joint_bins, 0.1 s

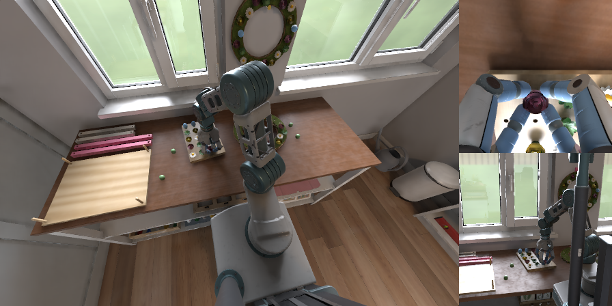R joints 3 -32 16 123 0 41 -24, 509 144 827, 0 0 -100, 61 79 0, 27, tips 0 -22 157, 22 0 157, 0 24 157, -24 0 156. Torso joints 529. Base. Camera 11 148 1489, 56 -12 -82, -21 -98 0

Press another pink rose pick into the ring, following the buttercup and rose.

130 128 119 127 128 139 126 19 128 128 128 128 128 128 128 128 128 128 128 128 128 128 128 128
